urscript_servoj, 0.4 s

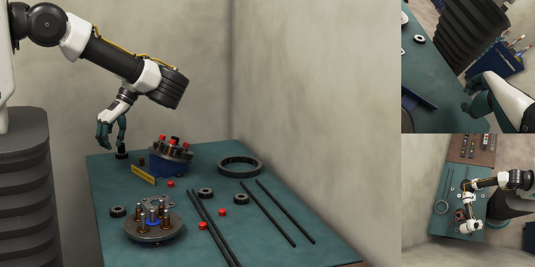R joints -8 59 110 97 -96 -93, 269 -352 943, -2 4 -100, -39 92 5, 22, tips 14 29 124, 24 65 125, 7 66 125, -10 40 66, -22 39 59. Torso joints 459. Base. Camera -1234 -164 1491, 90 -29 -33, -31 -95 -1
servoj([-0.1431, 1.0299, 1.9171, 1.7009, -1.6717, -1.6218])
rq_move(197)
set_thumb([0.014, 0.029, 0.124])
set_index([0.024, 0.065, 0.125])
set_middle([0.007, 0.066, 0.125])
set_ring([-0.010, 0.040, 0.066])
set_little([-0.022, 0.039, 0.059])
set_torso([0.459])
set_base([0.000, 0.000, 0.0000])

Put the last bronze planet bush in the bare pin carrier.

servoj([-0.0044, 0.9725, 1.6020, 1.6229, -1.8197, -1.8527])
set_ring([-0.010, 0.040, 0.065])
set_little([-0.021, 0.039, 0.059])
set_base([0.000, 0.000, 0.0001])
